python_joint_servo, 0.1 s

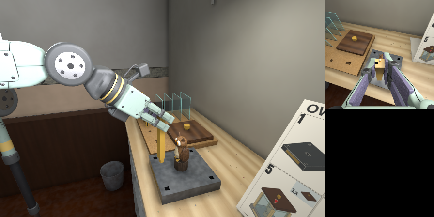R joints 94 109 -83 117 -67 38 -4, 749 -145 197, 69 34 -64, 44 -90 0, 15. Torso joints 618. Base. Camera 705 -533 378, 11 93 -35, 99 -12 -1
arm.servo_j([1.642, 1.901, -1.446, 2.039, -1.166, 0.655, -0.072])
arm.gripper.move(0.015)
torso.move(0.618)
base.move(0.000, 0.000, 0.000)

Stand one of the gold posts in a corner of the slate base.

arm.servo_j([1.665, 1.904, -1.483, 2.055, -1.365, 0.622, 0.169])
arm.gripper.move(0.007)
torso.move(0.619)
